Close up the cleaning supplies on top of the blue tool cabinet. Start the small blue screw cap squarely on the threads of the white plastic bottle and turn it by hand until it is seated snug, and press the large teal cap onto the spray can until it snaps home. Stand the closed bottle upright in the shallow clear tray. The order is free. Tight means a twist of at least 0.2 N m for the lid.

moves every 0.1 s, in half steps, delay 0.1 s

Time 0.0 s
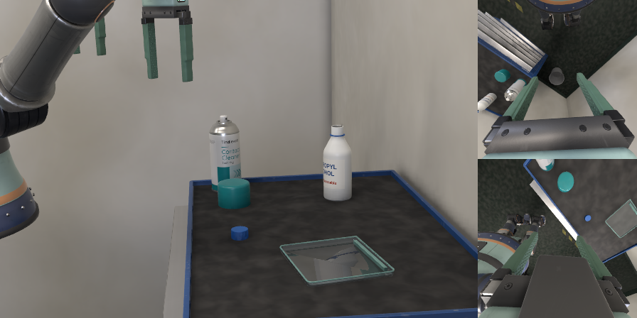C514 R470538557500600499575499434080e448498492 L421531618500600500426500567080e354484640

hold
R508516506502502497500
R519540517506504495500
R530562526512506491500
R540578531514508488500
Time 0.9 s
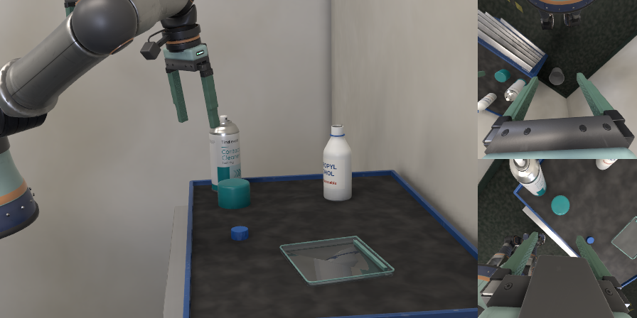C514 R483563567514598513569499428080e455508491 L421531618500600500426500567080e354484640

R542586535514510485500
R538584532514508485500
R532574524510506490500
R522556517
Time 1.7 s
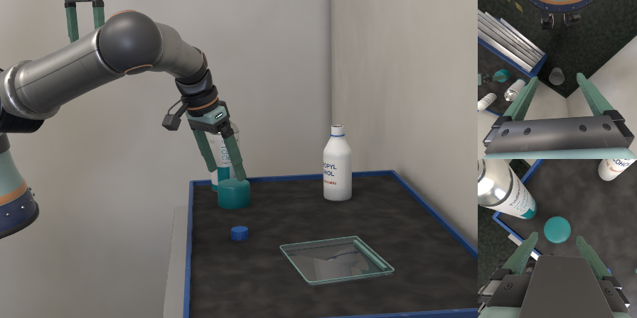C514 R494589576526594522564500423080e463516495 L421531618500600500426500567080e354484640

hold
R502502501
R505518504
R511534509
R513544513
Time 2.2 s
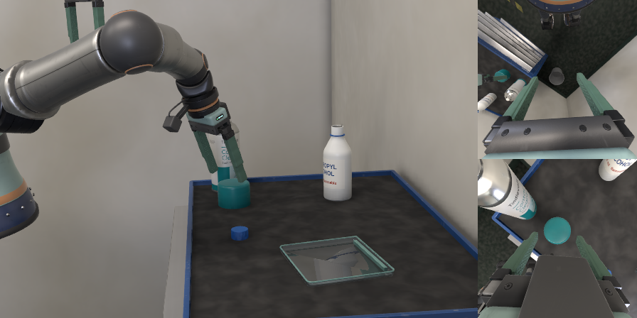C514 R494590576526594522564500423080e463516496 L421531618500600500426500567080e354484640

R513548513
R511538511
R508528509
R506514505
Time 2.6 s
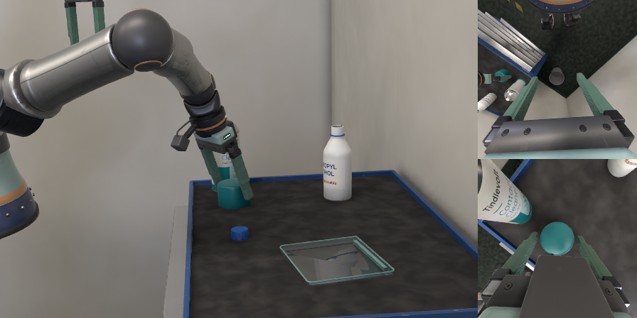C514 R497600579526594521564500423080e467516502 L421531618500600500426500567080e354484640

hold
R500500500
R498500499500500500497
hold
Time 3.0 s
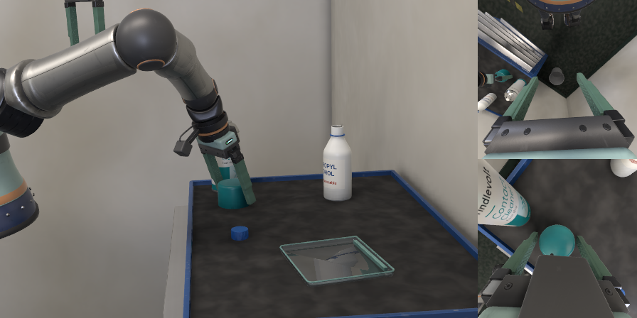C514 R498602579526594522564500423080e467516503 L421531618500600500426500567080e354484640

R500500500
R500500500500500500497
hold
R500500500500500500497
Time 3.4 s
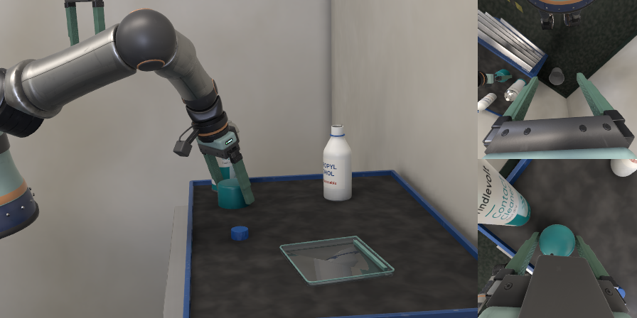C514 R498602579526594522564500423074e467516503 L421531618500600500426500567080e354484640

hold
R500500500500500500497
hold
R500500500500500500497
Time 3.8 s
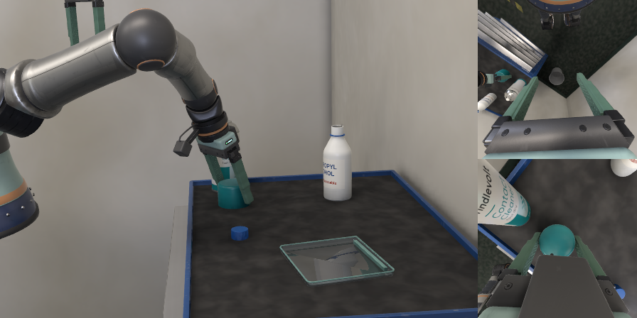C514 R498602579526594522564500423068e467516503 L421531618500600500426500567080e354484640

hold
R500500500500500500497
hold
hold
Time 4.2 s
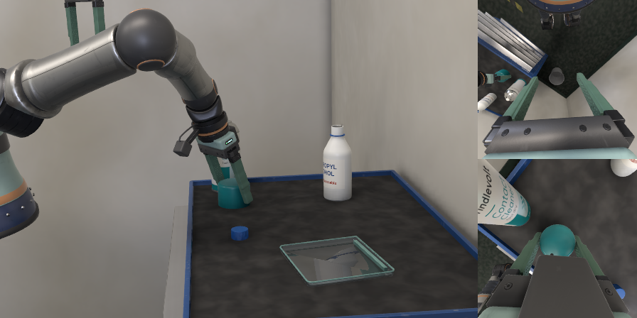C514 R498602579526594522564500423064e467516503 L421531618500600500426500567080e354484640

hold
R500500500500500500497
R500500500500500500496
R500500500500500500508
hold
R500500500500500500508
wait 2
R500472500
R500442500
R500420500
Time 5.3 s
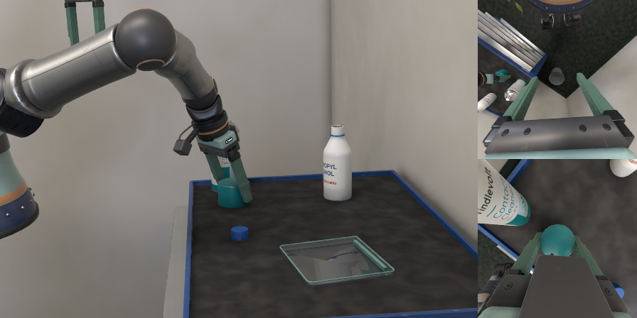C514 R498600579526594522564500423062e467516502 L421531618500600500426500567080e354484640

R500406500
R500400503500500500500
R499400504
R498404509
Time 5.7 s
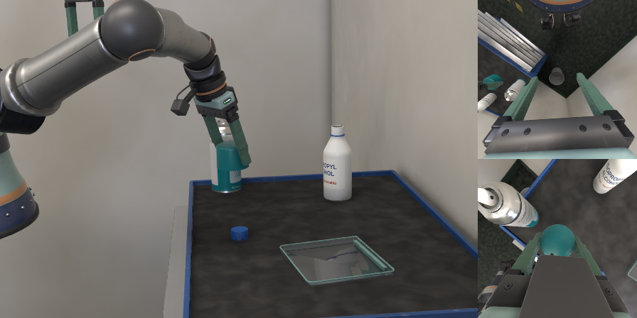C514 R498580580526594522564500423062e463511499 L421531618500600499426500567080e354484640

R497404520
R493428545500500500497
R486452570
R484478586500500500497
